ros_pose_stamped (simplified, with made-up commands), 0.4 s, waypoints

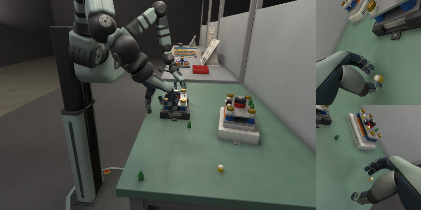R 373 -389 1017, 0 0 -100, 94 34 0, 53, tips 13 7 105, 20 71 106, 5 72 106, -8 34 55. L 423 238 884, 0 -1 -100, -82 57 -1, 28, tips 13 -19 104, 20 -59 105, 5 -60 105, -8 -34 55. Base. Camera 429 -935 1248, -11 92 -37, 99 12 1
right_pose: {position: {x: 0.3726, y: -0.3888, z: 1.0168}, orientation: {x: -0.572, y: -0.820, z: -0.001, w: 0.001}}
right_gripper: {position: 0.0526}
right_thumb: {thumb_x: 0.0127, thumb_y: 0.0065, thumb_z: 0.1046}
right_index: {index_x: 0.0202, index_y: 0.0715, index_z: 0.1056}
right_middle: {middle_x: 0.0053, middle_y: 0.0720, middle_z: 0.1058}
right_ring: {ring_x: -0.0084, ring_y: 0.0339, ring_z: 0.0551}
left_pose: {position: {x: 0.4234, y: 0.2378, z: 0.8844}, orientation: {x: 0.464, y: -0.886, z: 0.004, w: 0.001}}
left_gripper: {position: 0.0281}
left_thumb: {thumb_x: 0.0126, thumb_y: -0.0187, thumb_z: 0.1044}
left_index: {index_x: 0.0196, index_y: -0.0592, index_z: 0.1052}
left_middle: {middle_x: 0.0051, middle_y: -0.0597, middle_z: 0.1050}
left_ring: {ring_x: -0.0082, ring_y: -0.0337, ring_z: 0.0552}
base: {forward: 0.0000, left: 0.0000, turn_left: 0.000}

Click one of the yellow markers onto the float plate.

right_pose: {position: {x: 0.3727, y: -0.3887, z: 1.0168}, orientation: {x: -0.572, y: -0.820, z: -0.001, w: 0.002}}
right_gripper: {position: 0.0530}
right_thumb: {thumb_x: 0.0128, thumb_y: 0.0057, thumb_z: 0.1046}
right_index: {index_x: 0.0203, index_y: 0.0713, index_z: 0.1056}
right_middle: {middle_x: 0.0053, middle_y: 0.0719, middle_z: 0.1058}
right_ring: {ring_x: -0.0084, ring_y: 0.0338, ring_z: 0.0552}
left_pose: {position: {x: 0.4224, y: 0.2381, z: 0.8692}, orientation: {x: 0.464, y: -0.886, z: 0.004, w: 0.000}}
left_gripper: {position: 0.0115}
left_thumb: {thumb_x: 0.0127, thumb_y: -0.0289, thumb_z: 0.1044}
left_index: {index_x: 0.0196, index_y: -0.0495, index_z: 0.1052}
left_middle: {middle_x: 0.0051, middle_y: -0.0500, middle_z: 0.1050}
left_ring: {ring_x: -0.0082, ring_y: -0.0337, ring_z: 0.0553}
base: {forward: -0.0001, left: -0.0002, turn_left: 0.000}
